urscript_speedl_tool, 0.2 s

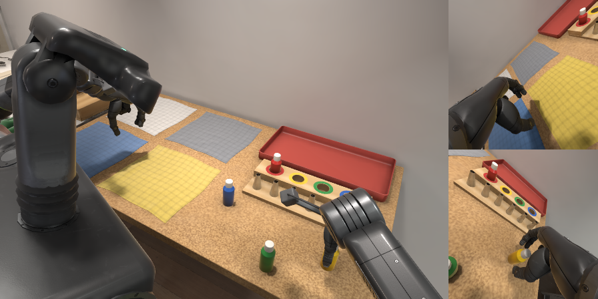R 238 527 416, 0 100 0, 54 0 84, 49, tips 15 15 125, 24 79 125, 6 79 125, -10 40 66, -21 39 60. L -255 441 753, -1 100 0, -64 0 -77, 56, tips 15 -12 124, 24 -82 125, 7 -83 125, -10 -40 66, -22 -40 59. Base. Camera 1380, 2 56 83, 100 -3 0

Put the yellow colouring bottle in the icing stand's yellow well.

speedl(in_tool([0.000, 0.000, 0.000, 0.00, 0.00, 0.00]), a=5) # right
rq_move(123) # right
set_thumb([0.000, 0.000, 0.000]) # right
set_index([0.000, 0.000, 0.000]) # right
set_middle([0.000, 0.000, 0.000]) # right
set_ring([0.000, 0.000, 0.000]) # right
set_little([0.000, 0.000, 0.000]) # right
speedl(in_tool([-0.002, -0.003, 0.001, 0.00, 0.01, 0.00]), a=5) # left
rq_move(106) # left
set_thumb([0.000, 0.000, 0.000]) # left
set_index([0.000, 0.000, 0.000]) # left
set_middle([0.000, 0.000, 0.000]) # left
set_ring([0.000, 0.000, 0.000]) # left
set_little([0.000, 0.000, 0.000]) # left
set_base([0.000, 0.000, 0.00])
